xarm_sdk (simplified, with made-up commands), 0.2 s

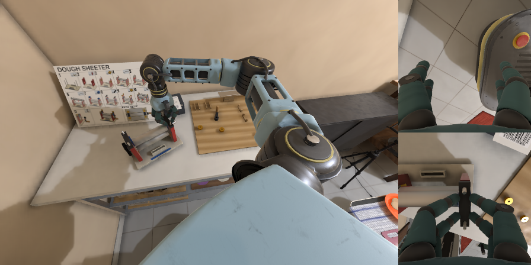R 496 -236 937, 1 0 -100, -13 -99 0, 14, tips 19 -15 131, 19 15 131, -19 15 131, -19 -15 130. L 92 290 374, 0 0 -100, 0 -100 0, 112, tips 19 66 131, 19 -66 131, -19 -66 131, -19 66 131. Base. Head -44 52. Camera 106 -53 1356, 44 -43 -78, -70 -72 0
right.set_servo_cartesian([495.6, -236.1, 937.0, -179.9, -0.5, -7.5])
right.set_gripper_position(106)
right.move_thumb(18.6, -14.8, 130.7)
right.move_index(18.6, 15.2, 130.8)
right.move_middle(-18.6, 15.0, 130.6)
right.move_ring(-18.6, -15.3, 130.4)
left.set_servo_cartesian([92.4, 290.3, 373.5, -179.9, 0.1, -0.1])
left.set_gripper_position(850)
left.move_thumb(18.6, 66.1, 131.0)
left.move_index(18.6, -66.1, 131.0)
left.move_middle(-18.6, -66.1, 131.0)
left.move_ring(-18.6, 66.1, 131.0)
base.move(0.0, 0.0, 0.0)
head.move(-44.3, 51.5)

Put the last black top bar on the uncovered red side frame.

right.set_servo_cartesian([495.2, -236.3, 939.4, -179.9, -0.5, -7.5])
right.set_gripper_position(154)
right.move_thumb(18.6, -18.9, 130.7)
right.move_index(18.6, 19.2, 130.8)
right.move_middle(-18.6, 19.0, 130.6)
right.move_ring(-18.6, -19.2, 130.4)
left.set_servo_cartesian([92.5, 290.3, 373.5, -179.9, 0.1, -0.1])
base.move(-0.1, 0.1, 0.0)
